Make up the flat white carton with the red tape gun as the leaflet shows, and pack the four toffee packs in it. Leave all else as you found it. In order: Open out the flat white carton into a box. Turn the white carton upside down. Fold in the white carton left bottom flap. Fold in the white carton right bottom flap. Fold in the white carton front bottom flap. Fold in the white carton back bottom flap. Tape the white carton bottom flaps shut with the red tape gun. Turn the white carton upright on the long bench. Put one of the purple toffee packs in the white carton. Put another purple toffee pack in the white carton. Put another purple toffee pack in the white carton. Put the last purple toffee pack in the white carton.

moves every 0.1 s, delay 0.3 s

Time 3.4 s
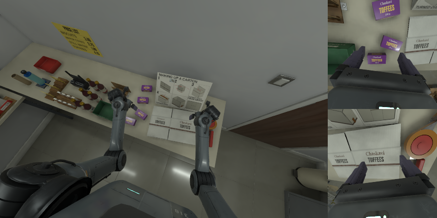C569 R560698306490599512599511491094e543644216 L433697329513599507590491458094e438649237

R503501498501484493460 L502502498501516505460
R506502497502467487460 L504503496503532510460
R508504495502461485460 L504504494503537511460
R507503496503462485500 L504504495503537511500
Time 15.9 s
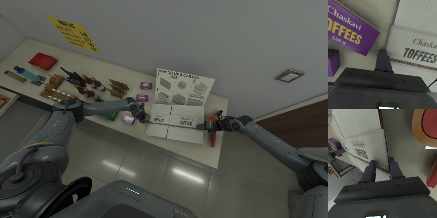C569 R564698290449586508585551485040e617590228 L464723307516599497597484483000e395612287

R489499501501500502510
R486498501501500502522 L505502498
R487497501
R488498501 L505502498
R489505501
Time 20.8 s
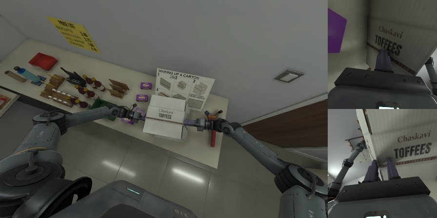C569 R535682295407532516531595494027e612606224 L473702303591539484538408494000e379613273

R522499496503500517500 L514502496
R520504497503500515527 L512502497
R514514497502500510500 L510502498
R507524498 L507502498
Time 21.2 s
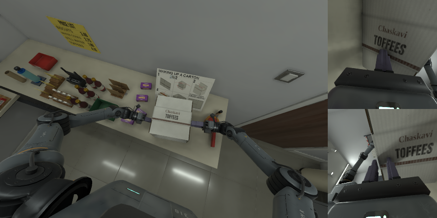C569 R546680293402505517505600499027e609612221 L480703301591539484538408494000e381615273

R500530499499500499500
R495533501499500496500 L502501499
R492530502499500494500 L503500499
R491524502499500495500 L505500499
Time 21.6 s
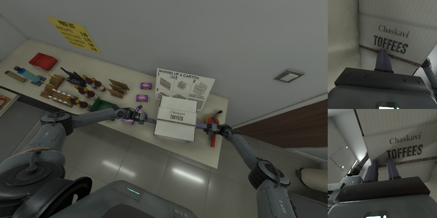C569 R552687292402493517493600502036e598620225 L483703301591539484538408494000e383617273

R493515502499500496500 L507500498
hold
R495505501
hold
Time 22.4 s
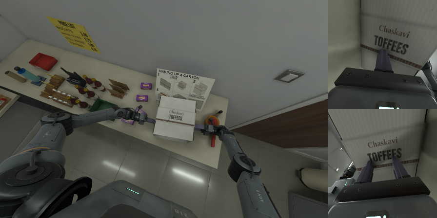C569 R550698292401499517499600500054e582628231 L483704301591539484539408493000e383617273

R494478502488500502500 L506475498
R493476501485500503500 L505473497
R493476500483500503500 L505473495
R494477498482499503500 L506475495500500498500
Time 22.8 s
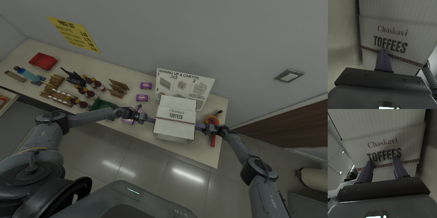C569 R551693292402500517498600490054e592623228 L484698300591540485539408494000e380614273

R494478498482499504500 L506476495500501497500
R494480499482500504500 L506478496500501496500
R493482499482500504500 L506480496500500495500
R494484498481500504500 L506482495500500494500
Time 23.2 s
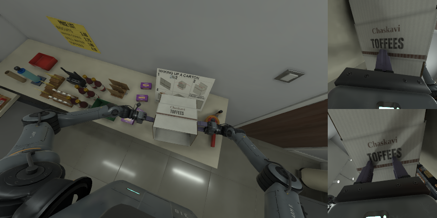C569 R551683291401501517495594466054e604616223 L484687299591539485539408494000e375609272

R494486498481500503500 L506483495499501493500
R494489498482499503500 L506485496499501493500
R494491499482499504500 L507487496500500493500
R494493499482500504500 L506490496500500492500
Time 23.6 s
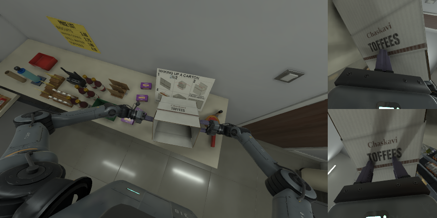C569 R551676290402500517490581442054e609613219 L484679297593533484533406495000e372606271

R493495498482500503500 L506492496499500492500
R494497499481500503500 L507495497499500492500
R494498500481499503500 L507496498499500492500
R494502499482499503500 L507499498499501493500
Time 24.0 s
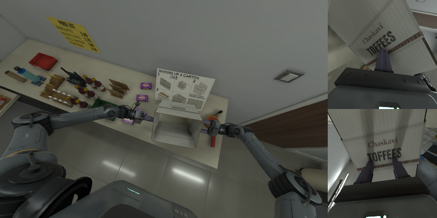C569 R552673289401500517487562423054e610613217 L484675296596523484523403496000e371606269

R494504499482500504500 L507501498500501493500
R494507499481500504500 L507504498500500493500
R494509500481499503500 L507506498500500494500
R493510501483499503500 L507508500500500494500
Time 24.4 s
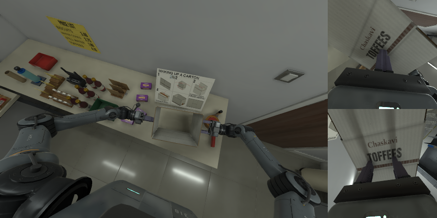C569 R552673288401501517485538409054e610613218 L485674296598513483513401498000e372609268

R493512501484500503500 L507510501500500494500
R493512501487500502500 L506511499500500495500
R493511501490499501500 L506510499500500497500
R493507502494499501500 L506506500500500498500
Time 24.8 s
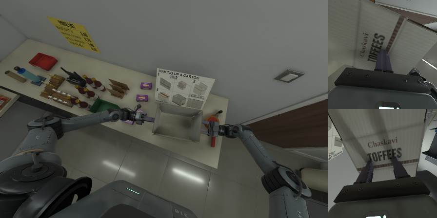C569 R552678288401500517483513402054e607615221 L486678296599504483504400499000e376614268

hold
hold
L505500497
L505500497500500500540
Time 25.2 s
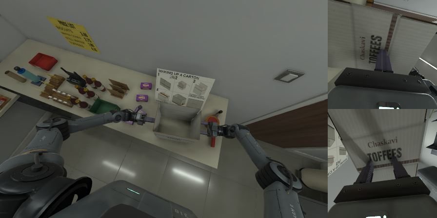C569 R553681288401500517483500401054e603616225 L486681297599500483500400500000e379618267

L505500497500500500540
L505500498500500500540
L505500498500501500540
L506498499501500499540
L506498499501500499540
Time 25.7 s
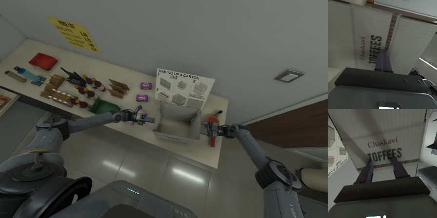C569 R553682288401500517483500401054e603616225 L486681297599500484500400500000e379618267

L505499498500500500535
hold
hold
hold
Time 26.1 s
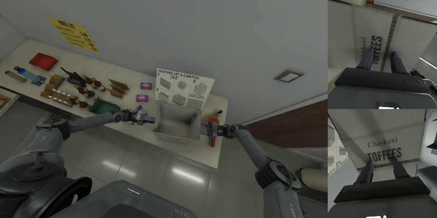C569 R553681288401500517483500401054e603616225 L486682297599500483500400499057e380618268

hold
R494501499 L508502497500500504500
R496501499 L511502498501500511500
R496501499 L513502498502500516500
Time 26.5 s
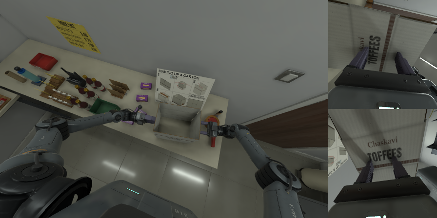C569 R552682288401500517483500401054e603616225 L486681297599501483501400499076e379618267

L512502498503500518500
R493501500500499500500 L511502497503500519500
L511502496503500519500
L511503496503500519500
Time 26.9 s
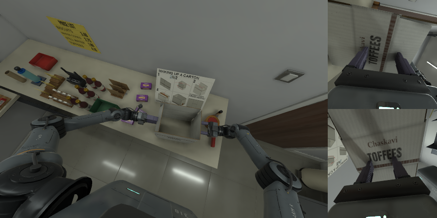C569 R553682288401500517483500401054e603616225 L488681297598515484514401497078e377614269

L510504497503500519500
L509504497504500519500
L509505497504500519500
R493501500500500499500 L508505497503500518500
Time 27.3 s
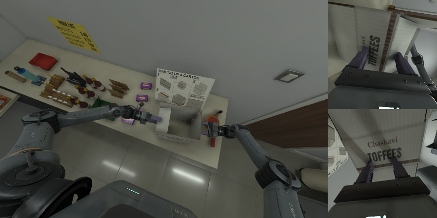C569 R553682288401500517483500401054e603616225 L491682297590541485540409494078e375608273

R493501500500500498500 L508505497503500517500
R493501500499500496500 L507506497503500517500
R494501500499500494500 L507506497503500517500
L506504498502501512500
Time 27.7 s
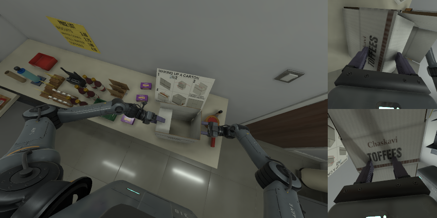C569 R553682288401500517483500401054e603616225 L493683296575565488564424489079e378606278

R494501500500499498500 L505502498501501505500
hold
hold
R494502501500499498500 L503500498500499499500
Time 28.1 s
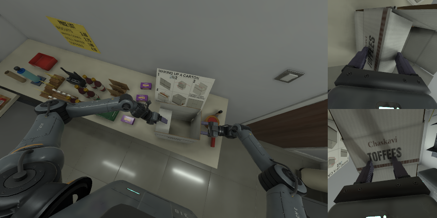C569 R553682288402506517483500401054e605615223 L495685296557582491581442486079e386607284

R495503506499494494500 L503500493500494498500e496500497
R496505511499489489500 L502500488499489498500
R496506515500486488500 L502500486499487499500
R496507515500485488500 L503500485500486498500
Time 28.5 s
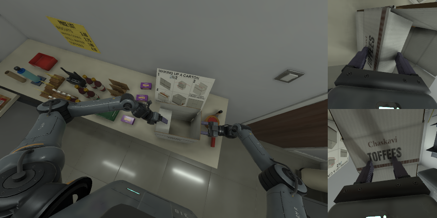C569 R553682288402506516484500401054e605615223 L495685296555583491582444487079e386607285

R496507515500485487500 L504500486500486498500
R495507514501486485500 L504500486500486498500
R496507513501487485500 L505500487500487498500
R495507512502487485500 L505500487500488499500
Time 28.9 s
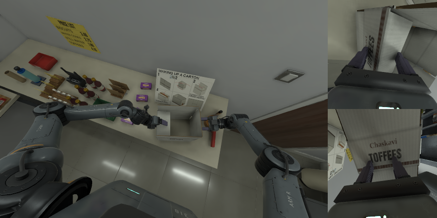C569 R554683294402520498502501400054e597607240 L495685291556583502583444502079e383608281

R494505512503488485500 L505500488500488499500
R495503512504488485500 L506500490500489498500
R496502511504489486500 L506501491500490498500
R497500510503491488460 L505501492500491499503
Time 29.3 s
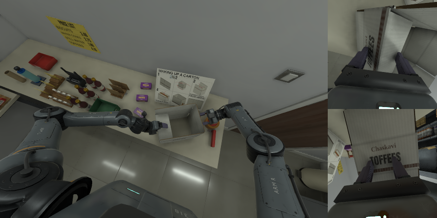C569 R554685300410540480522501402054e586601252 L495685285555583513581444518079e382611277

R500493506502493491460 L504501494500493499500
R504484503502496494460 L503501497500496499500
R505473499501498496500 L501502499
R505467495501499497500
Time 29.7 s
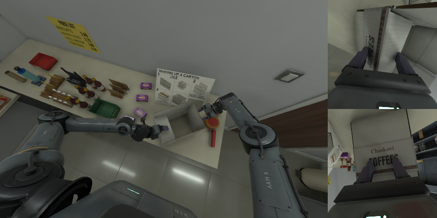C569 R553685305424557470537500407054e580596258 L497685281552583521577443530079e382615274

R500469492501500497460
R494476489501500496471
R487486486502499495500
R482495484502499494500
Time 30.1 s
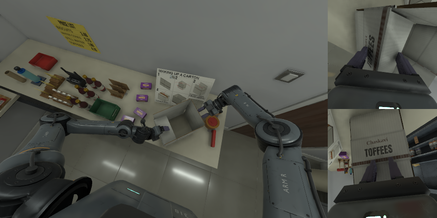C569 R554674305429563469540500408028e587583258 L498685280553582523575442533082e382616273

R478503483503500492500e519502485
R477507484504500490500e515505486
R479512485504499490500 L501501500
R482515487504499490500
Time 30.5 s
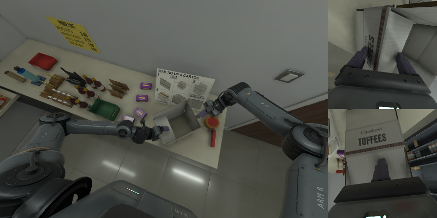C569 R550667299434570471540500408000e599575252 L497685280553582523575442533083e382616273

R484520489504500490500
R487524491503500491500
R492518494
R496509496500499499500
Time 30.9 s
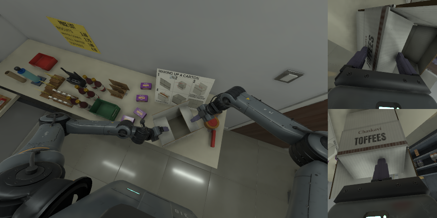C569 R543671294447582477540500408000e604577248 L497685279552583522576444533083e382616273

hold
R499504498
L503499502500499499509
L503490501498498503500
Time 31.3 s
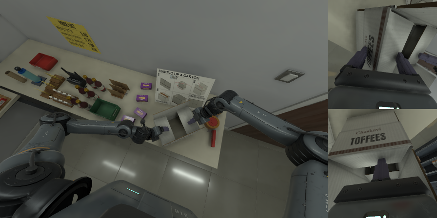C569 R541676293455587480541500409000e603578248 L497685279552583522576444533083e382616273

L503479500496497508500e525496529
L502475501496498510500e539490541
L500477503495499511500e547485543
L501477504494499513500e555478544
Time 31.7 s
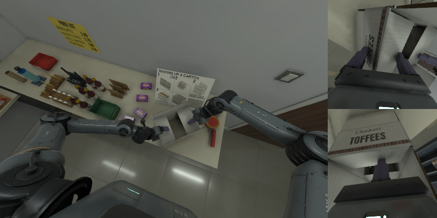C569 R540676292455587480541500409000e603578248 L497684279550584522577446534083e384616274

L504475509494499515500e562466545
L508472516494500516500e561450544
L511471524494500516500e553438538
L513473529494499515500e546437527
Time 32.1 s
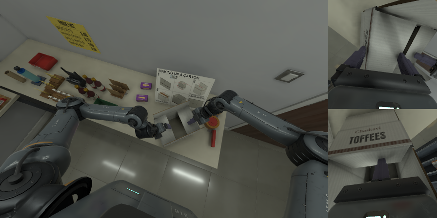C569 R540676292454587480541500409000e603578248 L498673280536592516583461539092e403610293

L514483529495500512500e536448516
L514495526496500509500e530463508
L514509521497500507500e528476503
L514518516498500505500e528485500
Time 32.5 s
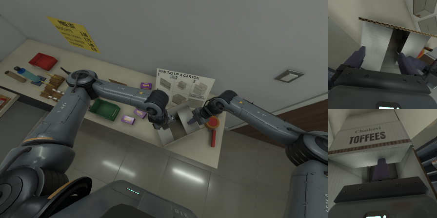C569 R540676292454587480541500409000e603578248 L503661289515599507589484542092e425586308

L513523511499500503500e526492498
L511524507499500502500e520495498
L508522504e516498498
L505520503500500501500
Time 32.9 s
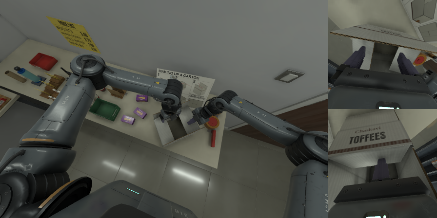C569 R540676292454587480541500409000e603578248 L509664299503600502590496543092e438574310

L503519502500500501500
L502517500500500501500
L501509500
hold
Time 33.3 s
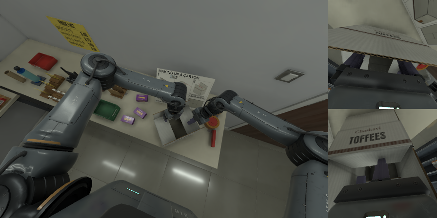C569 R540676292454587480541500409000e603578248 L513673301501600500590499543092e446573310

hold
R501481497509497502500
R501458496518494504500
R503448496522492504500e535473463 L501501499
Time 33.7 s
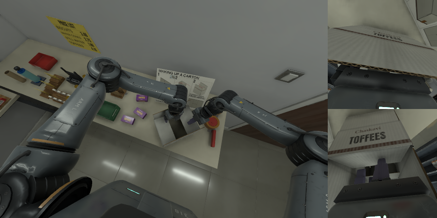C569 R540676292454587480541500409000e603578248 L513677302499600500590501543092e448576309

R501450495522492505500e531475462
R500458490521492505500
R501470484521492505500
R501485477522491505500
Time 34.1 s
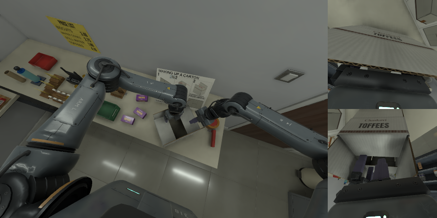C569 R541661291452587496547522415000e614571238 L513677302500600500590500543092e448576309

R501496471522491505500
R501501468522492505500
R501503468521493505500
R501508473518494504500
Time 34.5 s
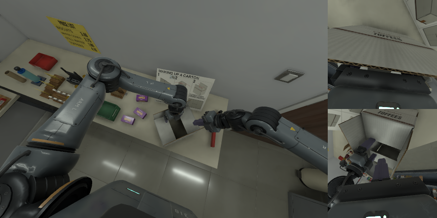C569 R542648285444581518554552434000e626567218 L513677302500600500590500543092e448576309

R500514480514495502500
R498521492507496500500
R496525504502498498500
R493519516499499496500 L499502500
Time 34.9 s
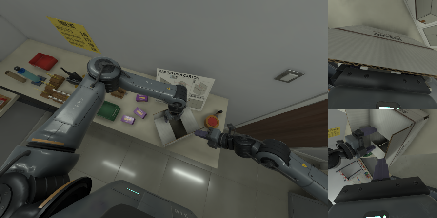C569 R542649271436569535556572460000e632573194 L514677302500600500590500543092e448576309

R490512522497500495500e494504538
R487510526497500495500e491501544
R486513527496500494500e488503546
R486517524495501493500
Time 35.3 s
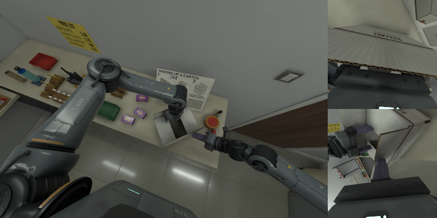C569 R540658272437568536559573466000e631577197 L514677302500600500590500543092e448576309

R487520521496501493500
R490522516496500495500
R494521513497499496500
R498519510498499497500
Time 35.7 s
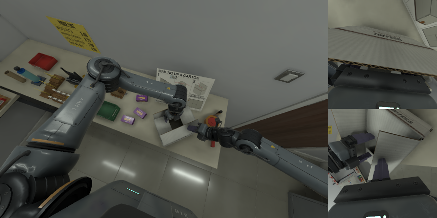C569 R535663283444576533565565462000e626578215 L513677302500600501590500543092e448576309

R501517508499500497500
R501511504
R501505502
hold
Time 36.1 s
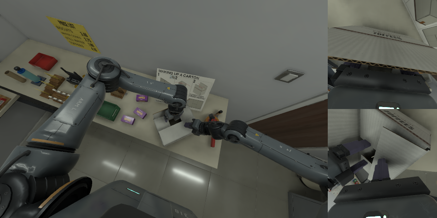C569 R533672289449581529570559460000e621581226 L513677302500600501590500543092e448576309

hold
R501502501 L499477495497492496500
R501503501 L497454492494483493500
L495450494493478492500
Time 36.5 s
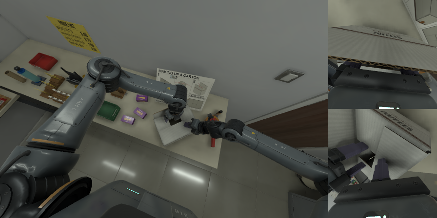C569 R533674289450582529571558459000e620582227 L513677302500600501590500543092e448576309

L496458493493476491500
L496465493493476490500e463491502
L495471494493476490500e460496499
L492478498493475490500e460502497
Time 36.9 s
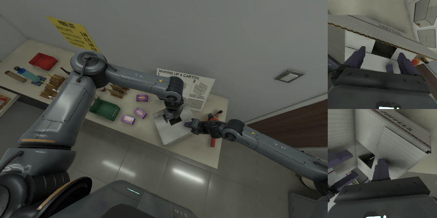C569 R533674290450582529571558460000e620582227 L513662300509599495579496561092e437571311

L488487503492475490500
L484495506492476490500
L483499509493476490500
L484506509494479491500
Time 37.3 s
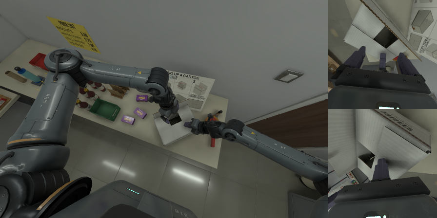C569 R533674290450582529571558460000e620582227 L510649298527596493550493586092e420570310

L487513506495483493500
L494523502497489496500
L499530497499495498500
L504527490
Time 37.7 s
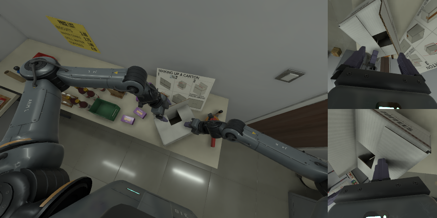C569 R533673290450582529571558460000e620582227 L503648301543590495516498599092e401574305

L507519483
L510514477e512509502
L511513473e515508503
L511516473499501500497
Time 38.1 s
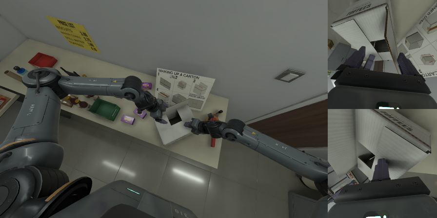C569 R533673290450582529571558460000e620582227 L502659300547588498505500600092e397582302

L510520475
L507521481
L505520486
L503518490
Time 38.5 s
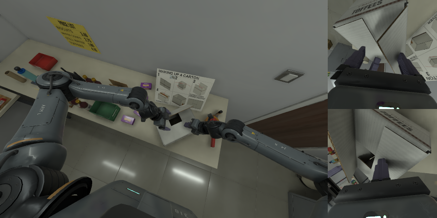C569 R534674289450582529571558459000e620582227 L507665291547588499504499600093e402587303

L502515493
L501510495
hold
hold
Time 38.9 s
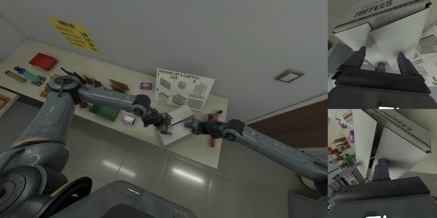C569 R534674289450582529571557459000e620582227 L509672286547588500504498600091e405592302

R509489499500500498500
R521477498500499495540
R535477496501498490540e511475487 L500505498499501501500
R544486495502497486540e510474487
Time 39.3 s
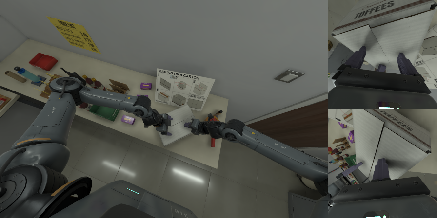C569 R534674289450582529571557459000e620582227 L509674286547588499504499600090e405593302

R552499495502496484540
R557510495501496482540
R555521495501496482540
R552530495502496483538
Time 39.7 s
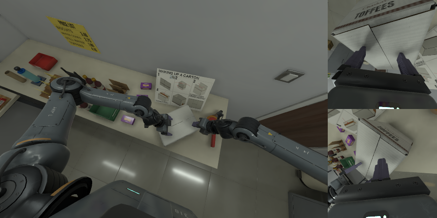C569 R548666288461587529580548463000e624572222 L510674285547588498504500600090e406593302

R549539494502496484500e500509497
R545544495502497485500e498511502
R540548496501497487500
R536551497501497488500e495526503
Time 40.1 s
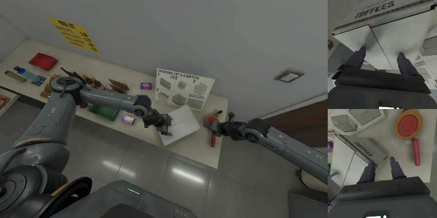C569 R572674287483594530591526469051e626571217 L510674285547588498504500600090e406593302

R531553497502498490500e493532502
R526551497502499492500e490531506
R515532498501499495500e493519505
R504510500
